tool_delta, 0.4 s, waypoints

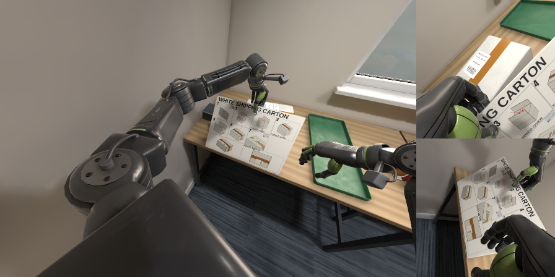R 342 406 239, -2 100 4, -46 -4 89, 40, tips 15 20 125, 21 74 126, 4 74 126, -13 75 122, -28 77 109. L 238 395 559, -4 99 -15, -64 -14 -75, 26, tips 15 -26 124, 21 -67 125, 4 -67 125, -12 -68 122, -27 -70 109. Base. Head 45 47. Camera 650, 0 74 68, 100 0 0

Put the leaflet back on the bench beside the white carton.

R499500500500500500501t499500499i500499500m500500500r500500500 L499491472491499494514t500507500i500493500m500493500r500493500l500493500 B500500500
